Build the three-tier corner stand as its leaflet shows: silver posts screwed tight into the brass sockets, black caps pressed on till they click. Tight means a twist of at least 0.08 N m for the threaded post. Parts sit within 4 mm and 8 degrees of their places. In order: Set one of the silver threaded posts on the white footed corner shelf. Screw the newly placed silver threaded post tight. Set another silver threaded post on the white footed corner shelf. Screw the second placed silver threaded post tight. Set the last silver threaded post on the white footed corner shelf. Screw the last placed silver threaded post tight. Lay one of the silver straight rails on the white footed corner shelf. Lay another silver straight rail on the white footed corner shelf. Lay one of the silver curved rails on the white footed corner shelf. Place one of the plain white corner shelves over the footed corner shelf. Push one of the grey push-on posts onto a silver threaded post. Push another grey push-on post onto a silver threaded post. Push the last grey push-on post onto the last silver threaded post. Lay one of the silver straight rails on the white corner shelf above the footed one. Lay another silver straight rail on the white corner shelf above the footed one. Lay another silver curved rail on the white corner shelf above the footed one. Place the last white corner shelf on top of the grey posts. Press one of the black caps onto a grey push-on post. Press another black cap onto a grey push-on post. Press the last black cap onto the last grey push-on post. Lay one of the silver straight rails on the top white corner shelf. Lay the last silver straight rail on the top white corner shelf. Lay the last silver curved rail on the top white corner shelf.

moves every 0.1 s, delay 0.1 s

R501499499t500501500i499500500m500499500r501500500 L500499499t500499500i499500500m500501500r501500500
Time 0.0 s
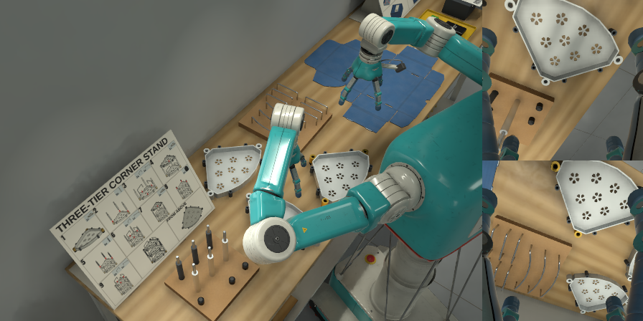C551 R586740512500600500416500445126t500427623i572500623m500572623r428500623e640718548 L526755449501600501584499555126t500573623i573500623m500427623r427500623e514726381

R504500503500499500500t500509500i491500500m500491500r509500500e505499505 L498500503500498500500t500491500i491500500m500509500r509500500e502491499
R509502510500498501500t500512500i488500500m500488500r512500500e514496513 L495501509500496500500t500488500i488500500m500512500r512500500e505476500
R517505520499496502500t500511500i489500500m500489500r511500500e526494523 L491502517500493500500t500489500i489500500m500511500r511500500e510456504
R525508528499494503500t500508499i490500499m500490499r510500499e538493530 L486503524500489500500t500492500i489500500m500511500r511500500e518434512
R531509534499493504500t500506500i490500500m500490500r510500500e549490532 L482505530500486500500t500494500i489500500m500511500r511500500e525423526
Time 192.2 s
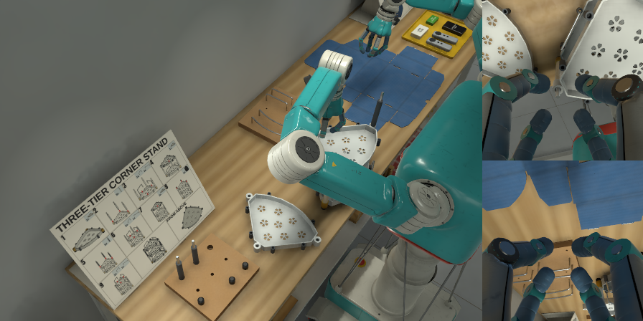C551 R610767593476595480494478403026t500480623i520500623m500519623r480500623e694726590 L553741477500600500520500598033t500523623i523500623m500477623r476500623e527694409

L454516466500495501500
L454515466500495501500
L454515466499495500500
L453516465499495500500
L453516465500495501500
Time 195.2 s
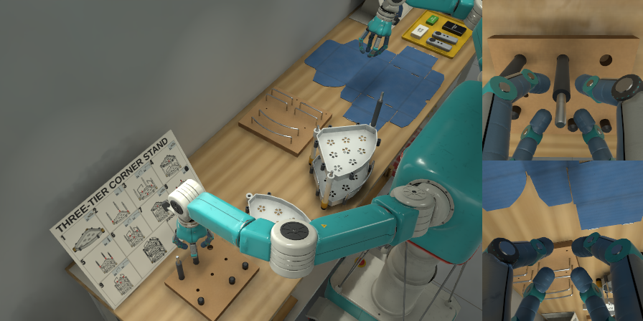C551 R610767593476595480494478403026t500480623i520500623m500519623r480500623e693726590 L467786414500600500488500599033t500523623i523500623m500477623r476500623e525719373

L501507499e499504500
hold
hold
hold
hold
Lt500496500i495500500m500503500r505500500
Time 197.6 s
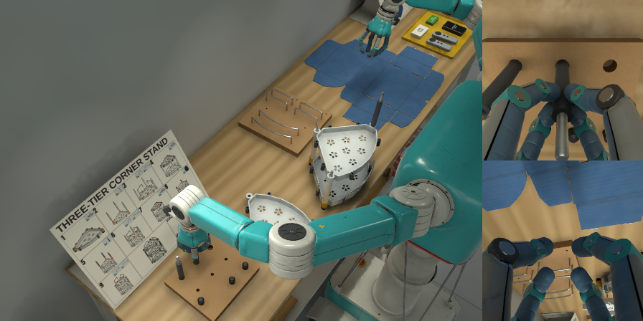C551 R610767593476595480494478403026t500480623i520500623m500519623r480500623e694726590 L467789414500600500488500599011t500512623i512500624m500487623r488500623e525720373

L504473503
L513471513
L523471522
L531473531
L537477536
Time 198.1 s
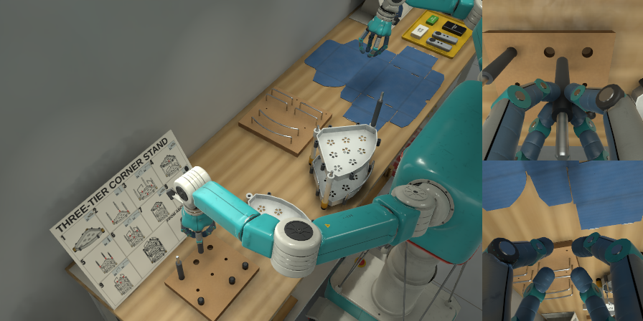C551 R610767593476595480494478403026t500480623i520500623m500519623r480500623e693726590 L472775420499600500488500599011t500512623i512500624m500487623r488500623e527715371

L540480538501499499500
L540480539e499488511
L540480540e497489516
L540479540e496491518
L541479539
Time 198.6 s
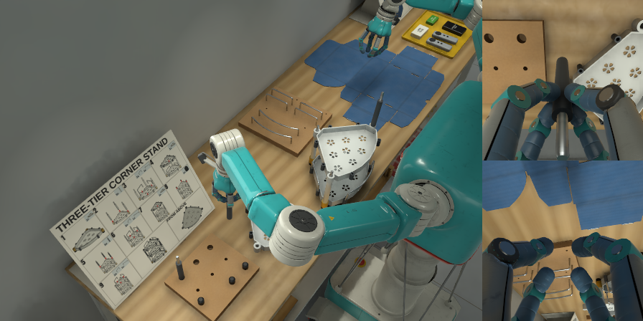C551 R610767593476595480494478403026t500480623i520500623m500519623r480500623e693727590 L491765438500600500488500599011t500512623i512500624m500487623r488500623e527710376

L541479539
L540479539i485501492r514501492
L540479540i485501492r514501492
L540479539i485501492r514501492
L540479538i485501492r514501493e501486537
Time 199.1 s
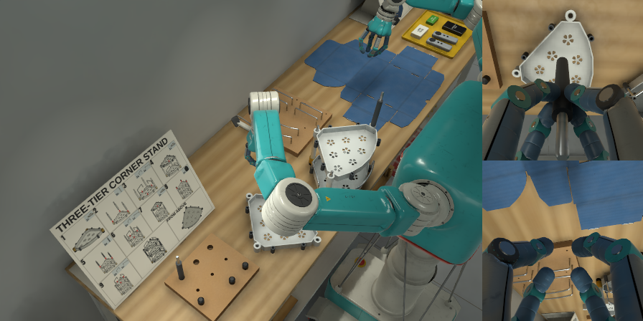C551 R610767593476595480494478403026t500480623i520500623m500519623r480500623e693726590 L515754463500600500488500599011t500512623i512500624m500487623r488500623e524705391

L540479539501499500500i485501492r514501493e504484539
L540479539i485501492r514502493e507484541
L541480539i485502492r514502492
L540480539i485502492r514502492
L540479539i485502492r514502492
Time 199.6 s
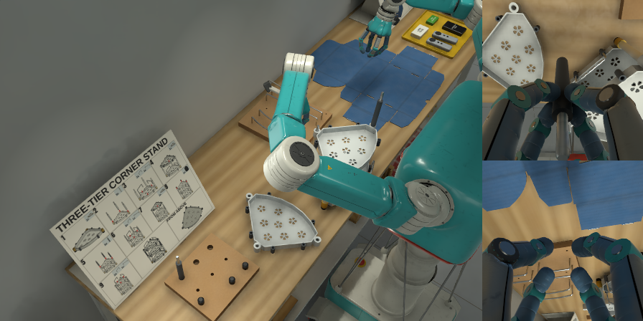C551 R610767593476595480494478403026t500480623i520500623m500519623r480500623e694726590 L536743485500600500487500599011t500512623i512500624m500487623r488500623e526697413

L539479538i485502492r514502493
L537483535i485502492r514502493
L532488530i485502492r514502493
L520500518i485502492r514502493
L509510506i485502492r514502493
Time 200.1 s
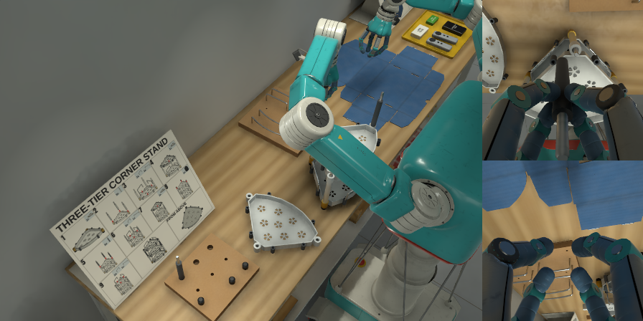C551 R610767593476595480494478403026t500480623i520500623m500519623r480500623e694726590 L556734505500600499487500599011t500512623i512500624m500487623r488500623e536691436

L502509500i485502492r514502492
Li485502492r514502492
Li485502492r514502493
Li485502492r514502493
L500500499i485502492r514502493
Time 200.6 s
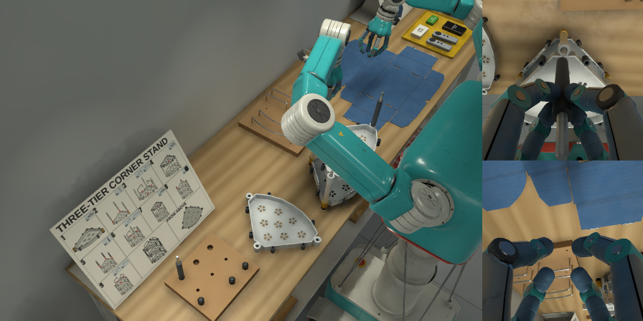C551 R610767593476595480494478403026t500480623i520500623m500519623r480500623e693726590 L558737507500600500487500599011t500512623i512500624m500487623r488500623e536692438

L501506500i485502492r514502493
L502512501i485502492r514502493e499503501
L501515501i485502492r514502493e498504501
L501514500i485502492r514502493e497505500
L501512499i485502492r514502493
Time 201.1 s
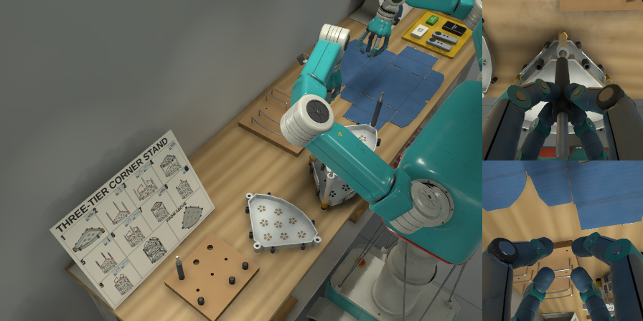C551 R610767593476595480494478403026t500480623i520500623m500519623r480500623e693726590 L558742507500600500487500599011t500512623i512500624m500487623r488500623e535694438

L501508499i485502492r514502493
L501503499i485502492r514502493
Li485502492r514502492
Li485502492r514502492
Li485503492r514503492
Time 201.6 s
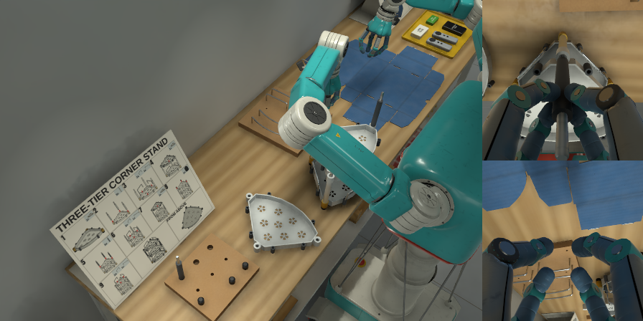C551 R610767593476595480494478403026t500480623i520500623m500519623r480500623e694726590 L559747507500600500487500599011t500512623i512500624m500487623r488500623e534695438

L501499499i485503492r514503493
L501503499i485503492r514503493
L501507499i485503492r514503493
L501509499i485503492r514503493
L501508500i485503492m500512494r514503493
L501505499i485503492r514503493
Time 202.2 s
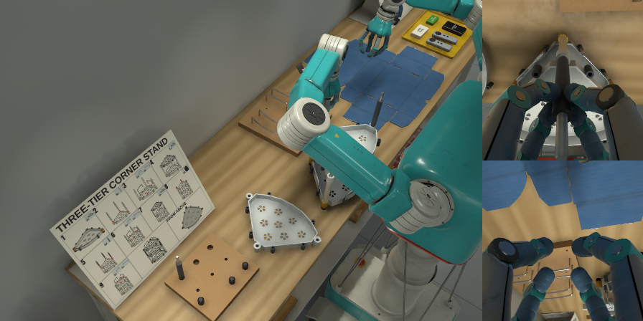C551 R610767593476595480494478403026t500480623i520500623m500519623r480500623e693726590 L559749507500600500487500599011t500512623i512500624m500487623r488500623e534697439

Li485503492r514503493
Li485503492r514503493
Li485503492r514503493
Lt500492496i489502495m500509496r511502495
L500501499t500497499i496501499m500503499r504501499
Lt500501500i501500500m500499500r499500500
Lt500502500i502500500m500498500r498500500
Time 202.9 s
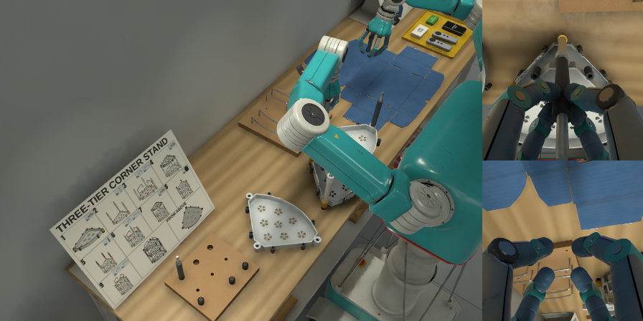C551 R610767593476595480494478403026t500480623i520500623m500519623r480500623e693726590 L559750507500600500487500599011t500512624i512500624m500487623r488500624e534697439

L501501499t500503500i503500500m500497500r497500500
Lt500504500i504500500m500496500r496500500
Lt500511499i511500499m500490499r490500499
Lt500509499i509500499m500492499
Lm500494500
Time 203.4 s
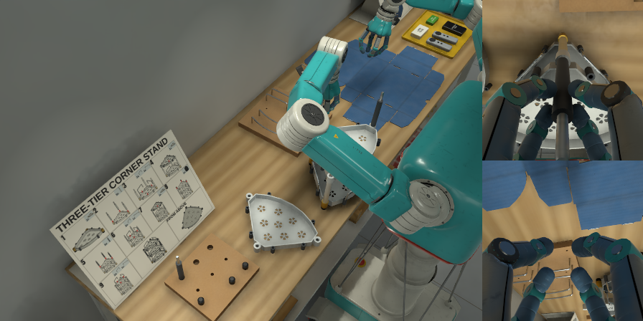C551 R610767593476595480494478403026t500480623i520500623m500519623r480500623e693726590 L559751507500600500487500599022t500517624i517500624m500482623r483500624e534697439

Lt500502500i503500500r497500500
hold
hold
L501497500
L500492500
L500486499
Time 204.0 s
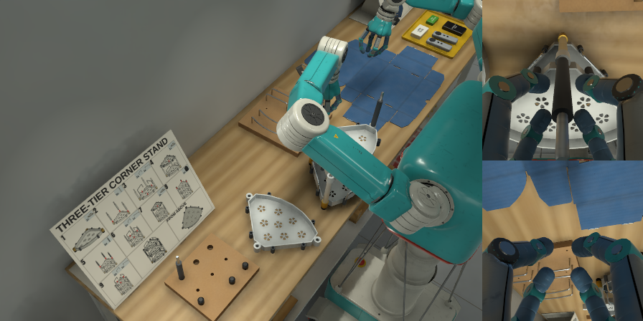C551 R610767593476595480494478403026t500480623i520500623m500519623r480500623e693726590 L559751507500600500487500599034t500524623i524500623m500476623r476500623e534697439

L501481499
L501477500
L499472499
L496468496
L486466486
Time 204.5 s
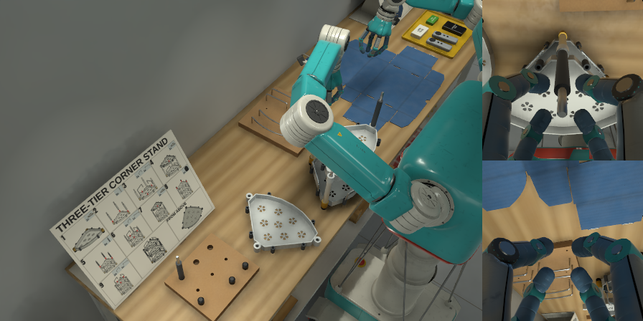C551 R610767593476595480494478403026t500480623i520500623m500519623r480500623e693726590 L558740507500600500487500599034t500524623i524500623m500476623r476500623e536693438

L476469475
L468486466
L463503461
L461513459
L462517459e485512456
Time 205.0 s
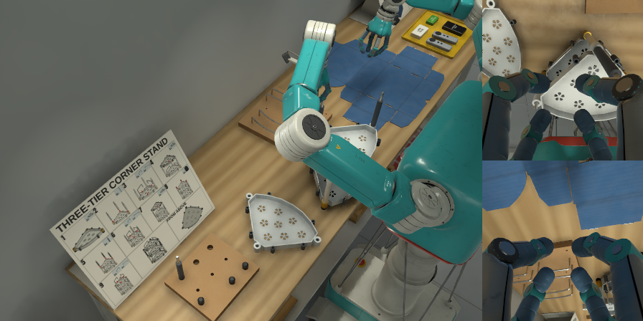C551 R610767593476595480494478403026t500480623i520500623m500519623r480500623e693726590 L545731493500600500487500599034t500524623i524500623m500476623r476500623e530691422

L462518460e489511457
L462517460
L462517460
L462518459
L462517460
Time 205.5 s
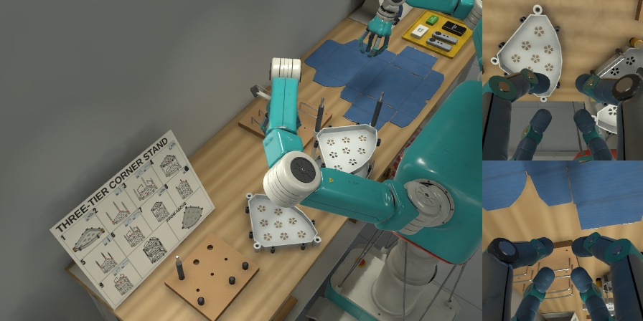C551 R610767593476595480494478403026t500480623i520500623m500519623r480500623e694726590 L523741471500600501487499599034t500524623i524500623m500476623r476500623e525699398

L463516461
L462517460499500500500
L462517460
L462517460e506507475
L462517460500501501500
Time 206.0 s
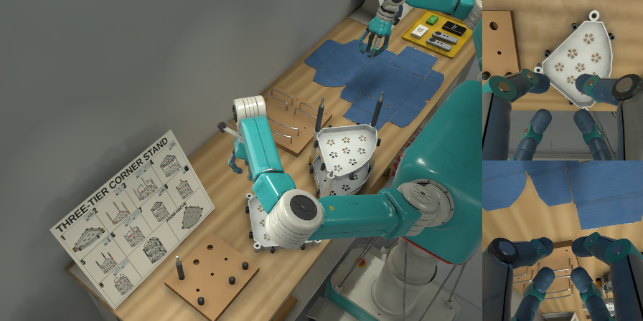C551 R610767593476595480494478403026t500480623i520500623m500519623r480500623e694726590 L502751449501600500487500599034t500524623i524500623m500476623r476500623e526706380

L462517460
L462518459
L461517459499500500500
L462516460
L463517461
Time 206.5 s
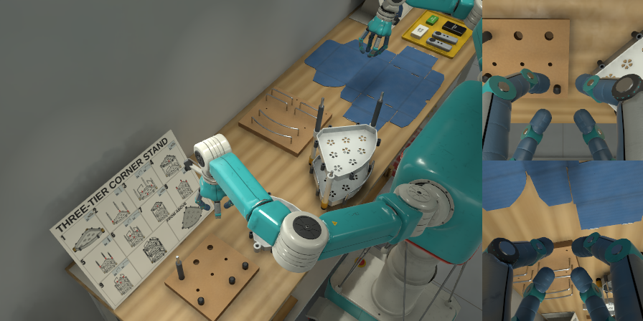C551 R610767593476595480494478403026t500480623i520500623m500519623r480500623e694726590 L481761427501600500488500599034t500524623i524500623m500476623r476500623e528711371

L463517460
L466515464
L470513469499500501500
L478509477
L485506483
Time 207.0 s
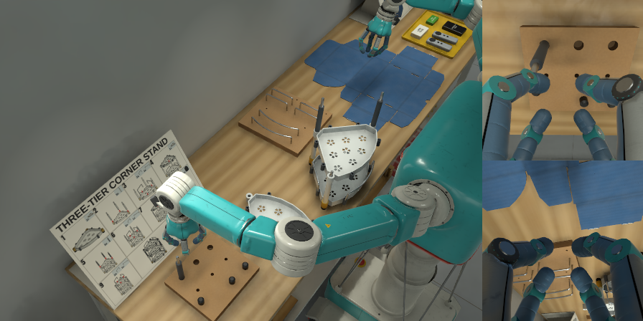C551 R610767593476595480494478403026t500480623i520500623m500519623r480500623e694726590 L462770407501600500488500599034t500524623i524500623m500476623r476500623e526716373

L493503491
L498500497
hold
hold
L501504500
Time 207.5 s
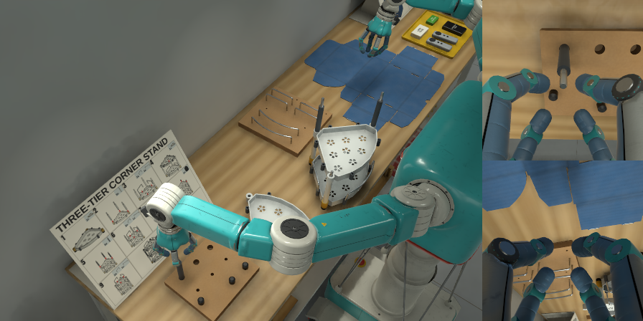C551 R610767593476595480494478403026t500480623i520500623m500519623r480500623e694726590 L458772402500600500488500599034t500524623i524500623m500476623r476500623e525718374

L501511500e499501501
L501519500
L501523501
L501525500
L501524500
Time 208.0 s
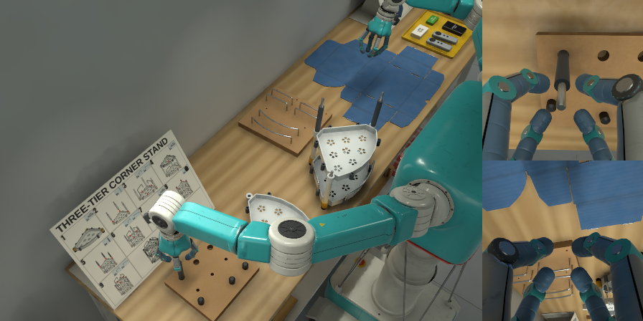C551 R610767593476595480494478403026t500480623i520500623m500519623r480500623e693726590 L458782403500600500487500599034t500524623i524500623m500476623r476500623e525720374

L501520500
L501514499
L501507499
hold
hold
